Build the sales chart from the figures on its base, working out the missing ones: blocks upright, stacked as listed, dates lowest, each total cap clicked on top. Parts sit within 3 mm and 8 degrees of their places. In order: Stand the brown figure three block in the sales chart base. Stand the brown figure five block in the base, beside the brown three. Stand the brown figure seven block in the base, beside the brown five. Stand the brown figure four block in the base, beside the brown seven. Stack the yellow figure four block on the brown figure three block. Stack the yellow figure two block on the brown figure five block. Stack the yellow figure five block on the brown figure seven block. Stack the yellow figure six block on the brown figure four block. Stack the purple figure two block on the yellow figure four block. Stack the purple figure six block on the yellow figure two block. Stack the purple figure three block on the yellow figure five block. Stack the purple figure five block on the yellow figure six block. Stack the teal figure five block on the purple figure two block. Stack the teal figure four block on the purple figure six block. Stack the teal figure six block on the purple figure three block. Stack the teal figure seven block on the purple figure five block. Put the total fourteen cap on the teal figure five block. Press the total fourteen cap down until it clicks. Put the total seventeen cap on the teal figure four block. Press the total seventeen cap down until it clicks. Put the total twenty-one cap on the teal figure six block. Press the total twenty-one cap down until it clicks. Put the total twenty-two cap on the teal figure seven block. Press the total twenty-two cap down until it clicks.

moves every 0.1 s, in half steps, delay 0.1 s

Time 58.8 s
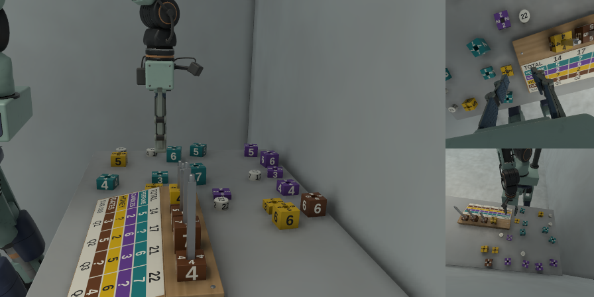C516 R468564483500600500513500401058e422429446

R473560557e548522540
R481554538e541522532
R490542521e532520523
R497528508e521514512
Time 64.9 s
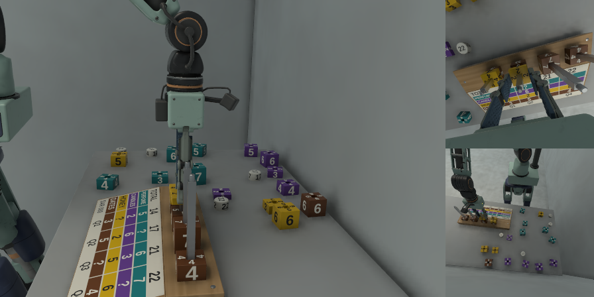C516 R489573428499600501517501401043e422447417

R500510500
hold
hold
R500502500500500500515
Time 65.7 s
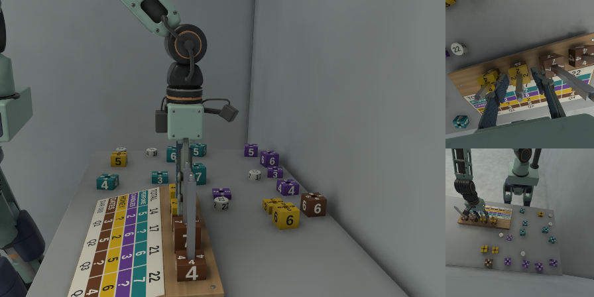C516 R489575428500600501517501401058e423447417

R500496500
R500490500
R500474500
R500454500
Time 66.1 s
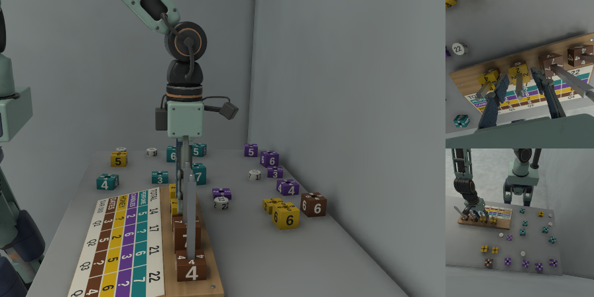C516 R489574428500600501517501401058e423447417

R500430500
R500410500e463462511
R498402502e459460514
R496404504e462460522
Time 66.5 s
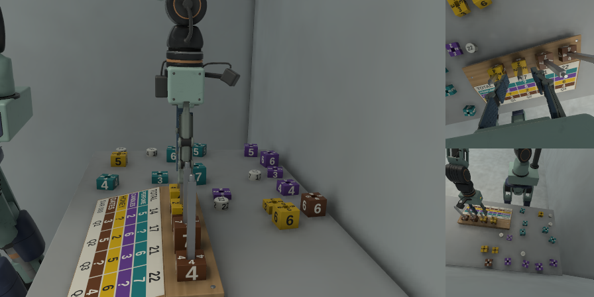C516 R489554428500600501517501401058e414438420

R490416519e466460527
R481438536e471464531
R471468557e477468534
R463492576500502502500e481470538
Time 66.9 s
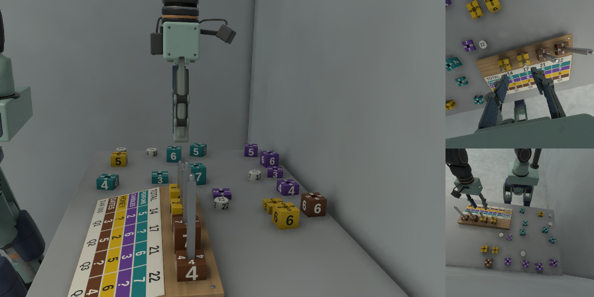C516 R485541436500600501517501401058e407429427

R456512588e487472539
R452526593500502500500e493476539
R452534595500502500500e499482536
R452536595
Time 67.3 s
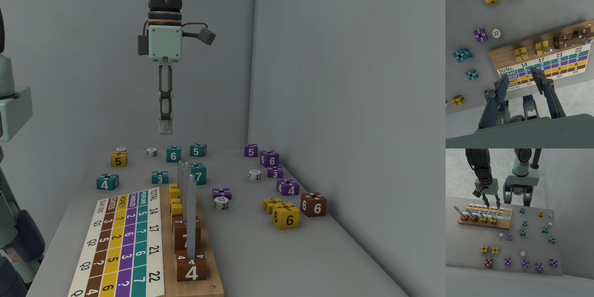C516 R474545455500600500515500401058e406424436

R452534595502502500500
R452534593
R452534593502502502500
R454534593502502502500
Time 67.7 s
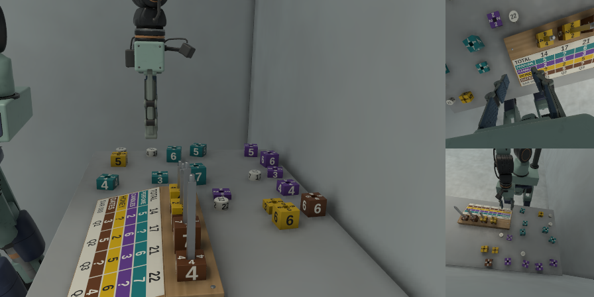C516 R464553476500600500514500401058e408421446

R454534593e529502536
R452536595502502500500e532506539
R452536595e534508547
R452534595e537510555
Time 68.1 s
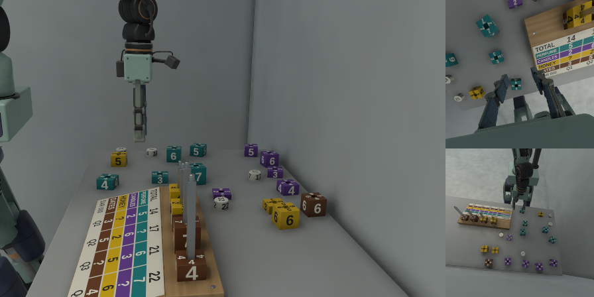C516 R453561496500600500512500401058e415422455

R453534597502502500500e540512561
R450534595e538516567
R450534595500502500500e535518573
R452534595500502500500e531522580
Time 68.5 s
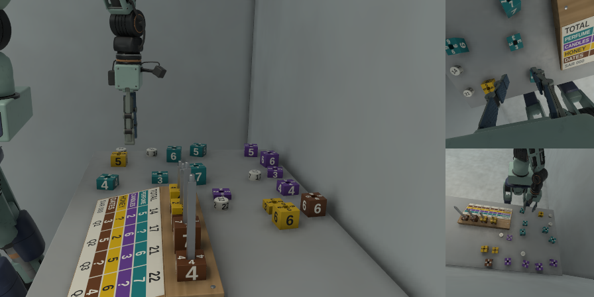C516 R443568516500600500511500401058e423425470

R452534595502502500500
R454532589502502502500
R461528578
R466524565502502500500
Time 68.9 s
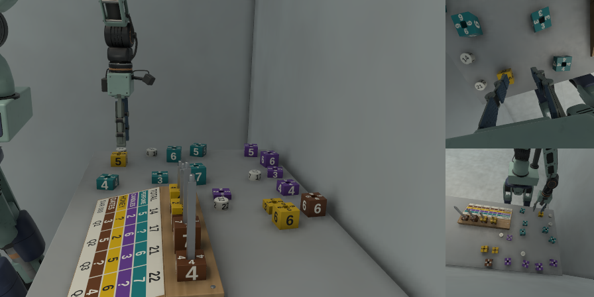C516 R433575535499600499510500400058e428431488

R474518551
R481512536
R492506519
R497502508
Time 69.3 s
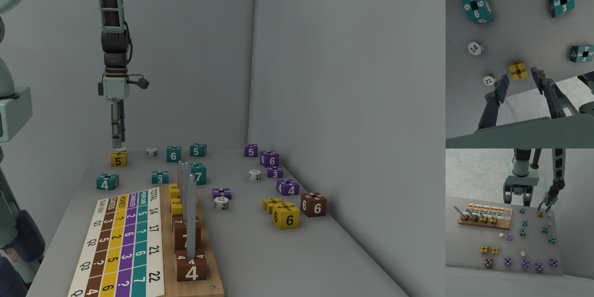C516 R429578543499600500509500400058e428433495

hold
hold
hold
R500504500
R500512500
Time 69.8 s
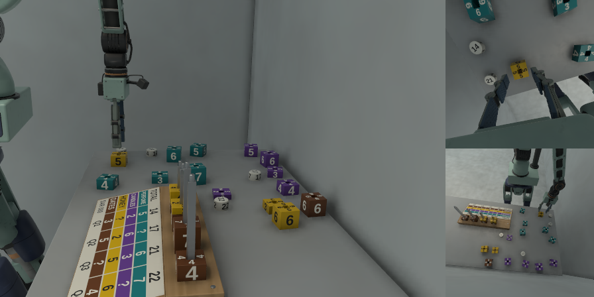C516 R428578543499600500509500400058e428434496

R500528500
R500542500e518526526
R500546500e517530533
R500542500500500500474
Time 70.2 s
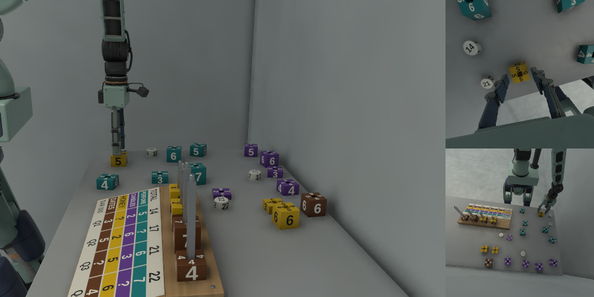C516 R428585543499600500509500400058e430437500

R500530500
R500514500
R500504500
hold
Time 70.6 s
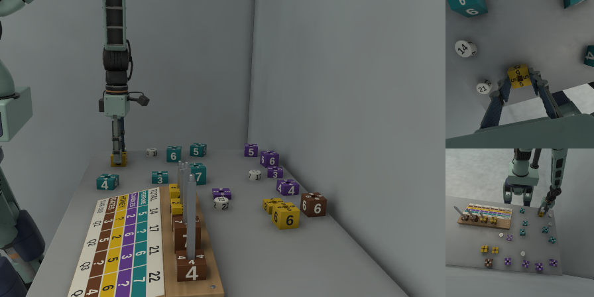C516 R428590543499600500509500400043e432441505

hold
R500498498500500500490
R500492498
R503474494
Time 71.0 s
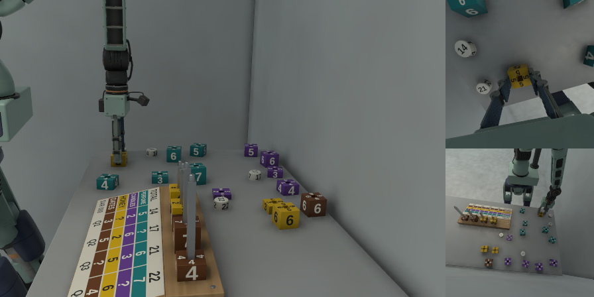C516 R428590543499600500509500400043e432440504

R507456485
R515438467
R523430448500498500500
R532432429e477456400
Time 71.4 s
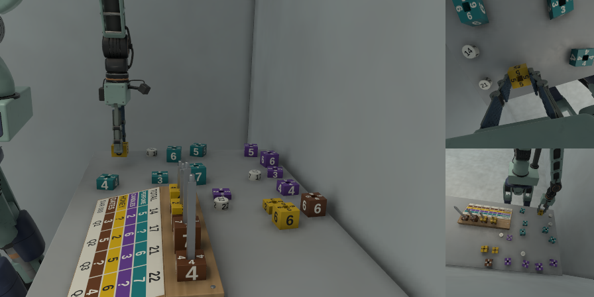C516 R431579538500600500509500400043e429434496

R539438416e473460396
R542448408e469466402
R544458404498498500500e464472413
R545464400
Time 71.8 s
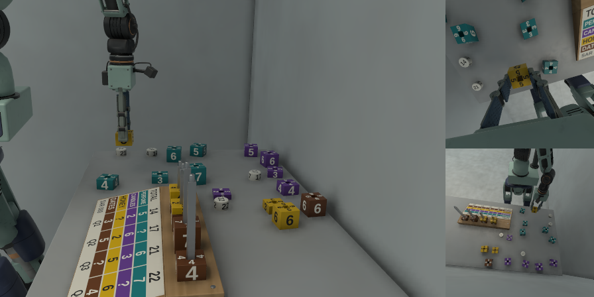C516 R440566518500600501511501401043e421424470

R547468399498498500500
R545470400
R545470400498498500500
R545470400e467494443
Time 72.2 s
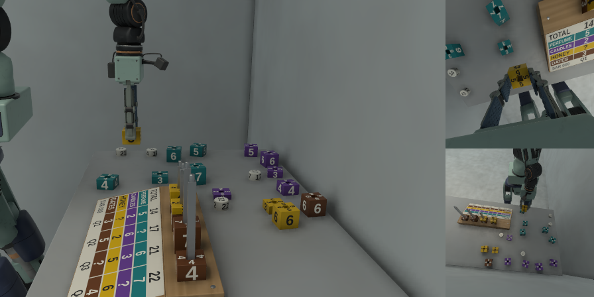C516 R451559496500600501512501401043e412420456

R547470399500498500500
R547470399
R547470399498498500500
R545470400
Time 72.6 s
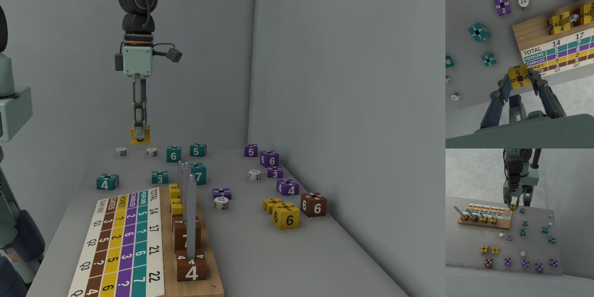C516 R461552474499600501513501401043e405420445

R545472402e484510459
R545472402e488514455
R545470402500498500500
R547470399
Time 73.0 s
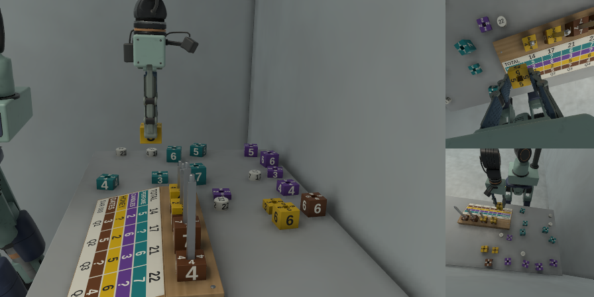C516 R471546453499600502514502401043e403423435

R547472399498498498500
R547472399498498498500
R545472402e508526457
R545476402e514532455
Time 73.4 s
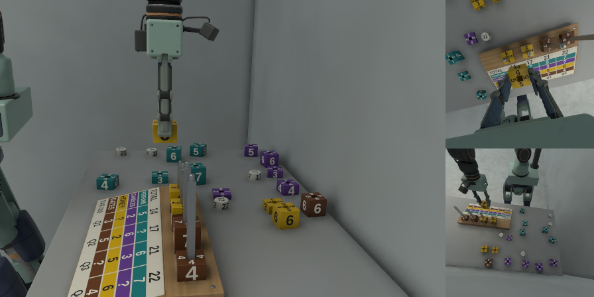C516 R481539431500600502516502401043e404428426

R544482404498498500500e518534460
R539492416e521534466
R534500431
R524510450
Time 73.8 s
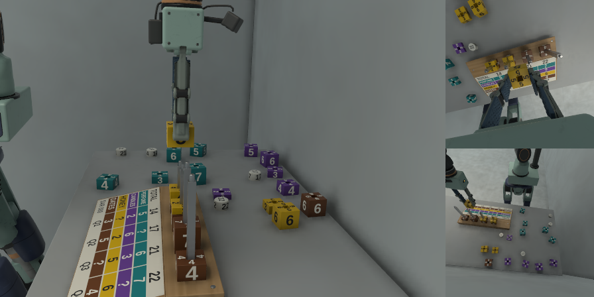C516 R490537413499600501516502401043e408436418

R515514469
R509512485
R504508496
hold
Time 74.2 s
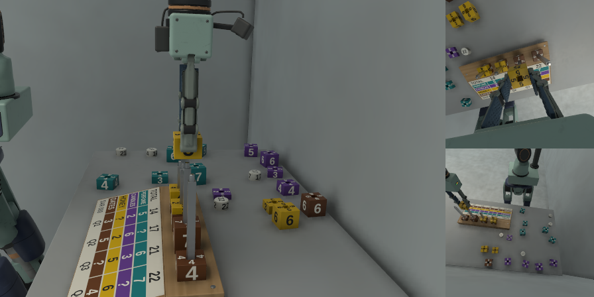C516 R492540408500600501517501401043e410439416

hold
hold
R500504500
R500510500
R498524500500498500500
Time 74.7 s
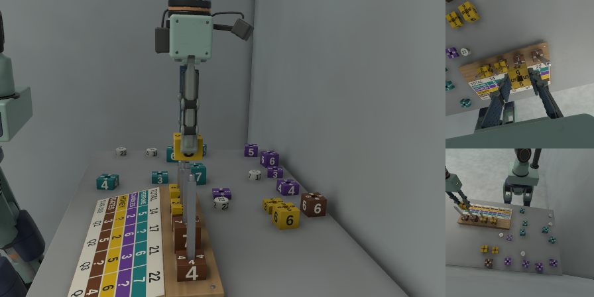C516 R492541408500600501517501401043e411439416

R498538500
R500556500500500498500
R502570500e514530481
R500580500
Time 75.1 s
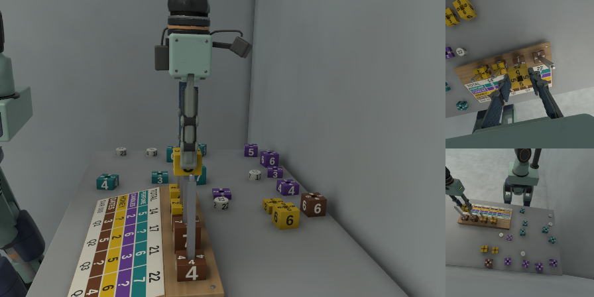C516 R492550408500600501517501401043e413443413

R500582500
R500568500
R500552500
R500528500
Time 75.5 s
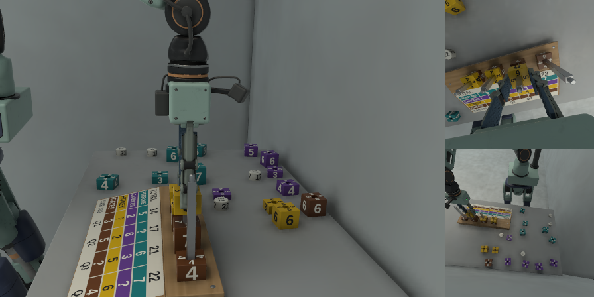C516 R492566408500600501517501401043e418450411

R500514500
hold
hold
R500502500500500500515
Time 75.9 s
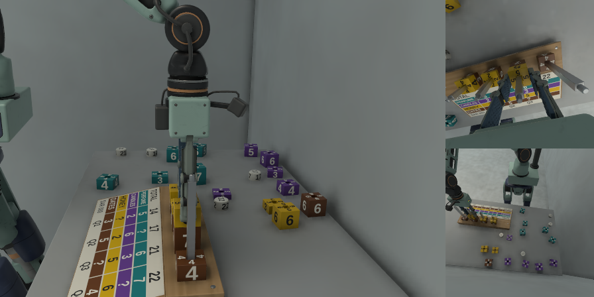C516 R492569408500600501517501401043e418450410

hold
hold
hold
hold
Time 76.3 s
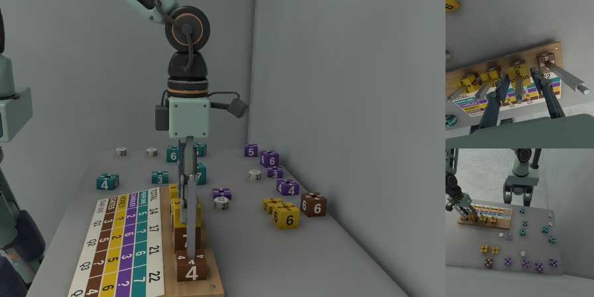C516 R492569408500600501517501401058e418451410

R500496500
R500488500
R500472500
R500452502
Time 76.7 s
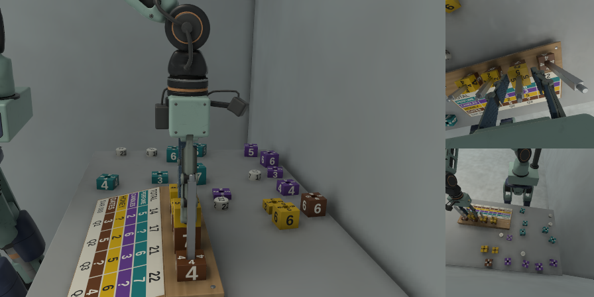C516 R492568408500600501517501401058e418450411

R502428504e479472510
R507410505
R513402511
R520406516502498502500
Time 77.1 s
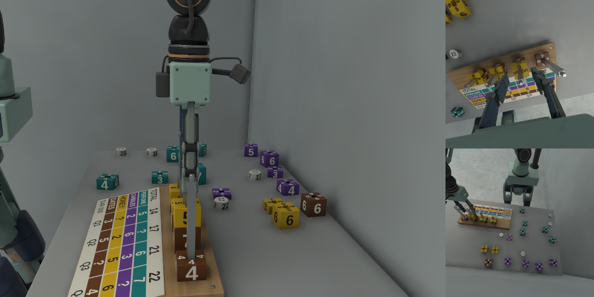C516 R493554409501600501517500401058e414444413

R528430526
R539458533500498500500
R552492543500496500500
R559522551e555532507
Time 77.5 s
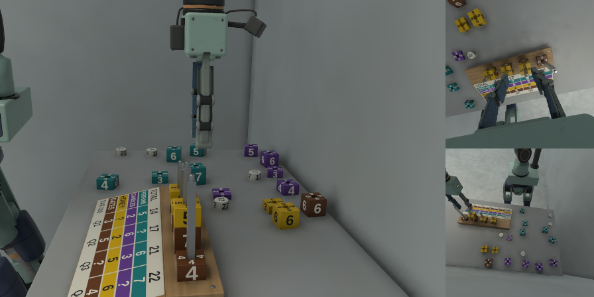C516 R500538415501600501519501402058e418441419

R567546556500496500500e565544508
R570556560500496500500e570550518
R572560564500496500500e573556526
R572558564500494498500e571558530
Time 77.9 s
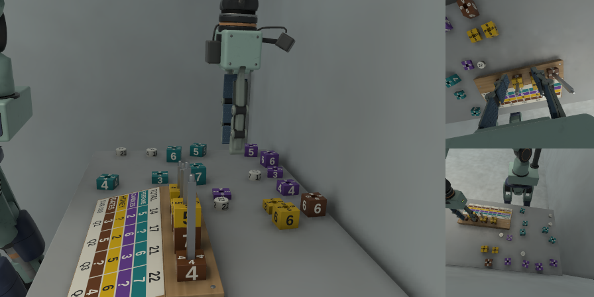C516 R515548428499600502522502402058e433452423

R572558562500494498500e570562536
R574560562500496498500e568566542
R572562562498496498500e562570547
R565562556498496498500
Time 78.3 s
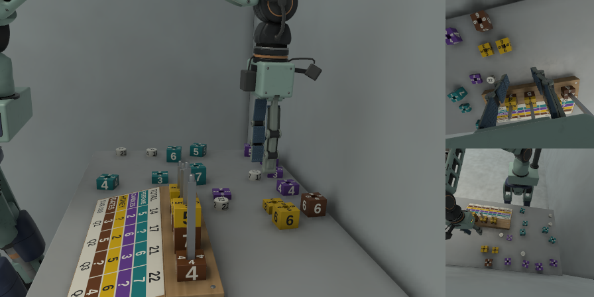C516 R530560442499600502525502403058e449467432

R554560547500496498500
R543556534
R526548520
R515536511
